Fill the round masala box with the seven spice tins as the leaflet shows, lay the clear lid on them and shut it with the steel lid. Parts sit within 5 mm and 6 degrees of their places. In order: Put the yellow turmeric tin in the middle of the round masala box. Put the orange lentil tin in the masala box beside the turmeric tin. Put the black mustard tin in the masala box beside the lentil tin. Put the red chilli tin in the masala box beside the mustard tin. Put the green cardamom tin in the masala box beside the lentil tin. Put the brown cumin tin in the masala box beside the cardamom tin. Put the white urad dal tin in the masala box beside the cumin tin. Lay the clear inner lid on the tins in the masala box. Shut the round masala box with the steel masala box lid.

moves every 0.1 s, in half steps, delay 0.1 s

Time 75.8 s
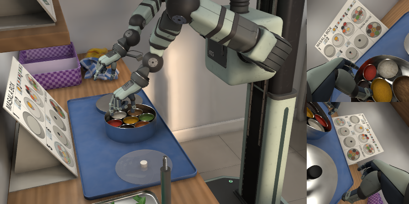C527 R444636585466594495429471436048t512498604i513580605m505536562r492534556e508565659 L469641517489599500593510534042t513498604i513423605m505464562r492466555e519548490

L530506424480562499500
L532508422482562501500
L532508422480562502500
L532508422480562502500
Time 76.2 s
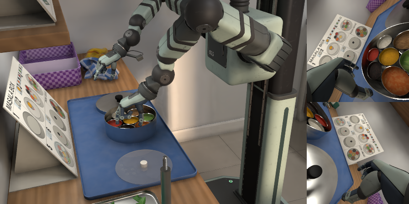C527 R444636585466594495429471436048t512498604i513580605m505536562r492534556e508565659 L475643501487599490599512489042t513498604i513423605m505464562r492466555e529547464

L532508422480564502500
L530506424480564502500
L530506424480562502500
L529508425481560503500
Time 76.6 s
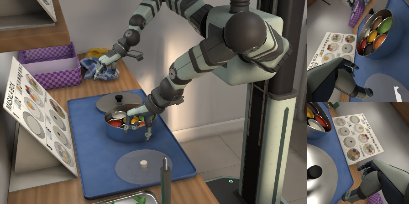C527 R444636585466594495429471436048t512498604i513580605m505536562r492534556e508565659 L482644484480596483584508446042t513498604i513423605m505464562r492466555e549554441

L526508436483552502500
L521508449486542502500e538516479
L513514469492526500500e516516488
L506518486
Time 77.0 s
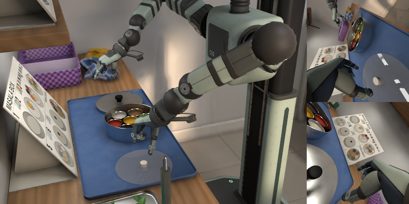C527 R444636585466594495429471436048t512498604i513580605m505536562r492534556e508565659 L487646471472594480561501420042t513498604i513423605m505464562r492466555e563558433

L502512496
hold
hold
R503498500
hold
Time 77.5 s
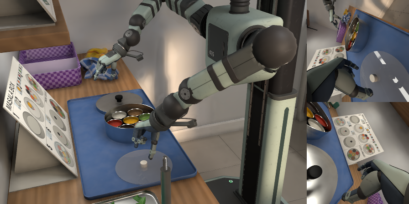C527 R444636585466594495429471436048t512498604i513580605m505536562r492534556e508565659 L487649470473594480559500419042t513498604i513423605m505464562r492466555e563560433

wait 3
L504514499t500498500i500501500
L503530497t500495500i500504500
L503536497t500492500i500508500
L500532497t500490500i500510500
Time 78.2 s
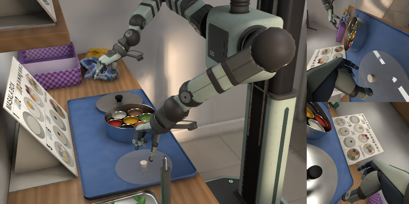C527 R444636585466594495429471436048t512498604i513580605m505536562r492534556e508565659 L487652470473594480559500419040t513496604i513425605m505464562r492466555e562561433

L501528499t500489500i500511500
L503524500t500490500i500511500
L503514500t500492500i500511500
Lt499491500i500511500
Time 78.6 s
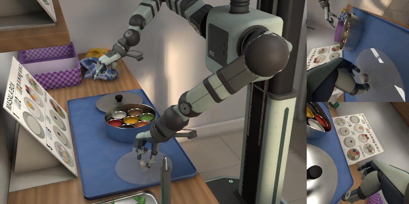C527 R444636585466594495429471436048t512498604i513580605m505536562r492534556e508565659 L487658470473594480559500419021t513484604i513438606m505464562r492466555e559564432

Lt500490500i500506500
Lt500492500i501506500
Lt501499499i501505498
Lt501495497i502512496m500500498r500500498
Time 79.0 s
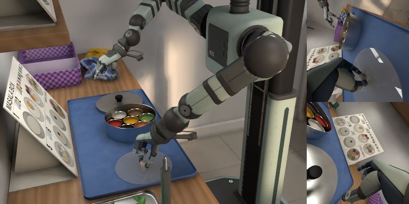C527 R444636585466594495429471436048t512498604i513580605m505536562r492534556e508565659 L487659470473594480559500419009t513476605i513445606m505464562r492466555e559565432

Lt501489496i502516494m500500497
Lt501487496i502512496r500500497
Lt501485496i502512496m500500497
Lr500500498
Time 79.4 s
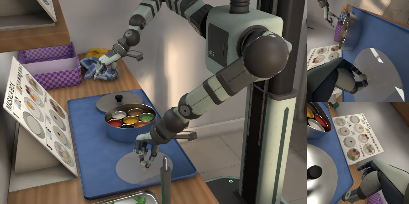C527 R444636584466594495429471436048t512498604i513580605m505536562r492534556e508565659 L487659470473594480559500419009t513478604i513449605m505463560r492466553e559565432

Lm500500497r500500498
hold
Lt501486496m500500497r500500498
hold
L503494500m500500498r500500498
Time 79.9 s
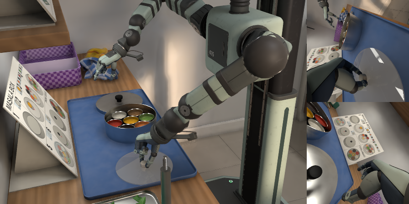C527 R444636585466594495429471436048t512498604i513580605m505536562r492534556e508565659 L487659470473594480559500419009t513477604i514448605m506463555r492466550e559565432

L503476500
L503454500
L503432503m500499499r500499499
L501422510
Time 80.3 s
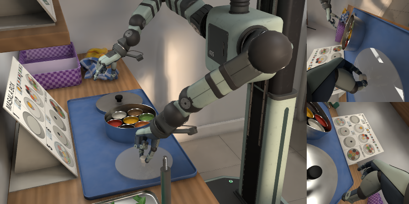C527 R444636584466594495429471436048t512498604i513580605m505536562r492534556e508565659 L487652470473594480559500419009t513477604i514448605m506463554r492466548e561562432

L496428534
L492446559
L485472584m500500499r500499499e447472534
L483492600e424478548
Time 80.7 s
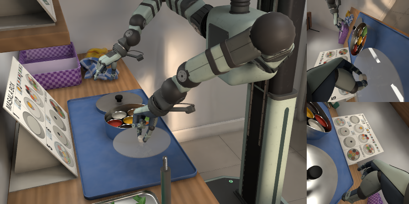C527 R444636584466594495429471436048t512498604i513580605m505536562r492534556e508565659 L485639479473594480559500419009t513477604i514448605m506462553r492465548e562553436

L482502608499500501500e414482557
L482502608
L484504607
L484504604
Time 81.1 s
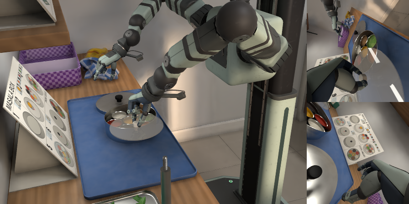C527 R444636585466594495429471436048t512498604i513580605m505536562r492534556e508565659 L480640501472594480559500419009t513477604i514448605m506462552r492464547e545549447

L486504591
L488502576
L492502553
L496502534
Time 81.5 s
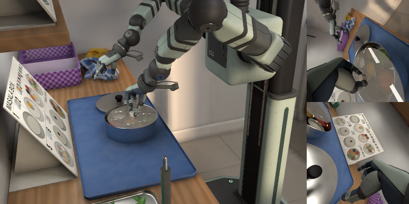C527 R444636585466594495429471436048t512498604i513580605m505536562r492534556e508565659 L477641520472594480559500419009t513477604i514448605m506462552r492464547e531546462

L498502521
L499502517
L501500510
hold
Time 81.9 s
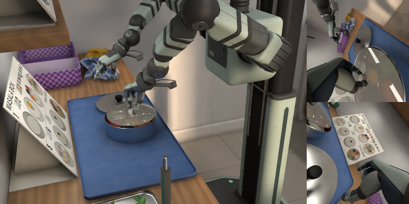C527 R444636585466594495429471436048t512498604i513580605m505536562r492534556e508565659 L476642525472594480559500419009t513477604i514448605m506462552r492464547e528547468

hold
hold
hold
L501498499t502486496
hold
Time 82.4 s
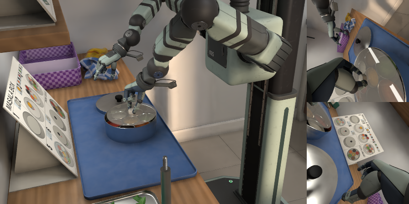C527 R444636585466594495429471436048t512498604i513580605m505536562r492534556e508565659 L476642525472594480559500419009t513477604i514448605m506462552r492464547e527547468

hold
hold
L497500503
L491502505
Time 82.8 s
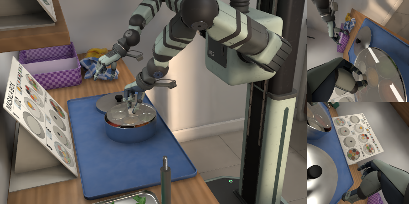C527 R444636585466594495429471436048t512498604i513580605m505536562r492534556e508565659 L475642525472594480559500419009t513477604i514448605m506462552r492464547e527547468

L494504505
L499506501
L501510499e493514498
L501512499e492516497
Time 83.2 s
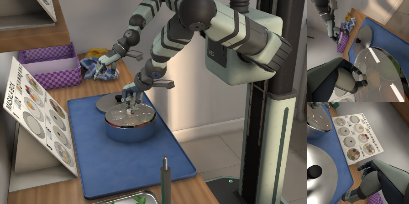C527 R444636585466594495429471436048t512498604i513580605m505536562r492534556e508565659 L474643526472594480559500419009t513477604i514448605m506462552r492464547e526548469

L503514500e490516501
L503514500e490514501
L503516500
L501512499
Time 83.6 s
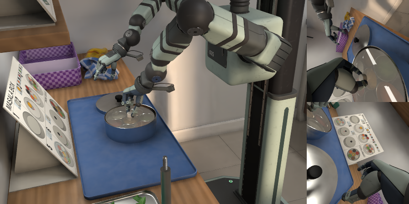C527 R444636585466594495429471436048t512498604i513580605m505536562r492534556e508565659 L474646526472594480559500419009t513477604i514448605m506462552r492464547e524551469

L501508499
L501504499
L503502500
hold
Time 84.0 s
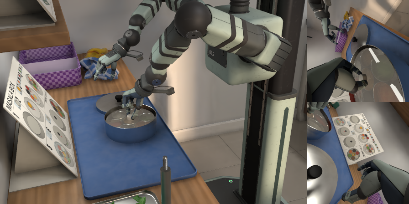C527 R444636585466594495429471436048t512498604i513580605m505536562r492534556e508565659 L474648526472594480559500419009t514477604i514448605m506462552r492464547e523552469

hold
R506498497501496501500t500504500i500496500 L501500499t501493498i501506498
R509500495504492502500t500508500i500493500 Lt500501500i500501500
R512500492507486499500t500510500i500490500 Li500499500
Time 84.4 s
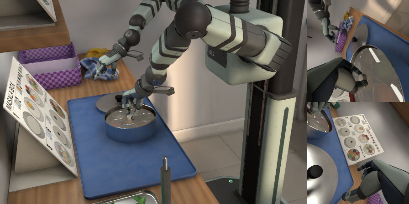C527 R444636584466594495431471434044t512500604i513578605m505536562r492534556e508565659 L474648526472594480559500419010t514478604i514448605m506462552r492464547e523552469

R513500491510480499500t500505500i500495500
R515500489508478500500t500504500i500495500 Lt500501500i500499500
R515502489508478500500t500503500 Li500499500
R516502491511478501500t500503500 Lt500505500i500494500m500500501
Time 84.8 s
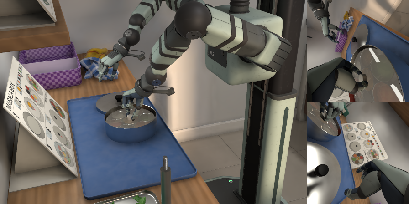C527 R447636583466594496440475423033t512508604i513570605m505536562r492534556e508564659 L474648526472594480559500419012t513479604i513447605m506462552r492464547e523552469

R517500489511478501500t500503500i500495500m500500499r500500499 L501496499t500501500i500495500m500501503r500501502
R516500488510478499500t501500500i500499500m500501500r500501500 L503476497t500504500i500492500m500501504r500501503
R516502488510478499500t501501500i500501500m500500501r500501500 L504456496500498500500t499501500i499496500m500500505r500501504
R517502489511478501500m500500501r500500501 L508450479503492500500t499505500i499495500m500500505r500501505
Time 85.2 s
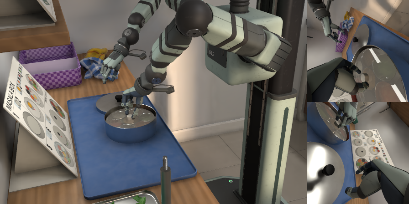C527 R450637581467594498454482413029t513510604i513566605m505537562r492534555e508562657 L474645525472594480559500419018t513482604i513440605m506463556r492465549e524551469

R517500489510478502500 L512456457506484503500t500507500i500494500m500500505r500501505
R516500488508478500500 L519466431510476505500t500510500i500491500
R516500488510478499500 L521478416512470508500t500511500i500489500m500500502r500500502
R516502488511478501500 L521484408515466508500t500512500i500489500e559510422
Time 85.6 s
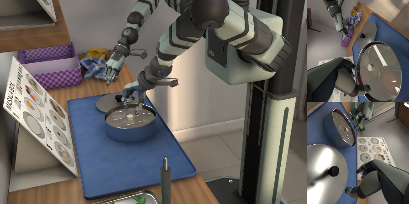C527 R453638579466594499468488406029t513511604i513568605m505537563r492534556e506559655 L477637515472594481569506428031t513491604i513432605m506463561r492466554e532545462

R516502488511478501500 L521484408514466506500t500510500i500490500r500500501e564516422
R517502489510478499500 L524484408512466508500t500506500m500500501
R516502491508480500500 L522484409512468508500t500502500
R512502492508482500500 L522486409512468508500
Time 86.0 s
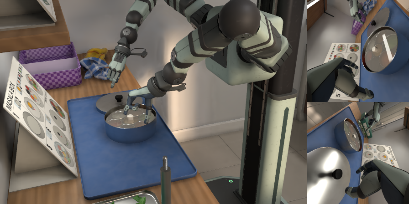C527 R456638576466594501484495401029t513511604i513568605m505537563r492534556e504556652 L481634496471594483584517448047t513502604i513420605m506463562r492466555e547547446

R509504495507486499500 L521486410512466508500
R507506496504490499500 L522486409514466506500
R506506497 L521484410514468506500
R504508499501498501500 L522484412511468506500
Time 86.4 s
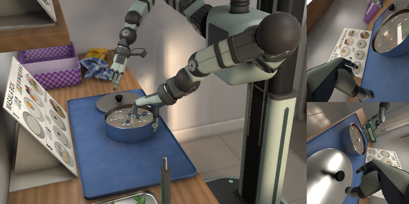C527 R457640575466594502493500400029t513511604i513568605m505537563r492534556e503554649 L486631476470594486593525472047t513502604i513420605m506463562r492466556e565553435

R504510499 L521486416511468506500
R503508500 L514490436510476505500
L509492457506484503500e542536486
L505494479501492501500e519520494
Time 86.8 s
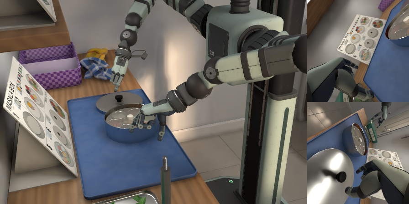C527 R458641575465594502494500400029t513511604i513568605m505537563r492534556e502554649 L490629461469594487595530493047t513502604i513420605m506463562r492466556e583562429

Le504504499
hold
hold
hold
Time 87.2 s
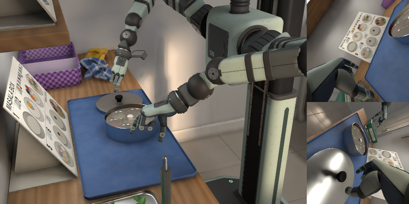C527 R458641575466594502494500400029t513511604i513568605m505537563r492534556e502555649 L490628459469594486595531495047t513502604i513420605m506463562r492466556e585565428

R509516498 L503500500
R513532496
R510540496500498500500
R506536497t500502500i500498500
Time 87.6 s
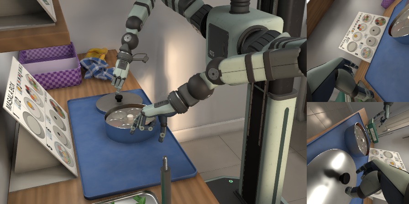C527 R459646575466594502494500400029t513511604i513568605m505537563r492534556e500556648 L490628459469594486595531495047t513502604i513420605m506463562r492466556e585565428

R504532499t500505500i500495500
R504524502t500509500i500492500
R503514500t500511500i500490500
Ri500491500
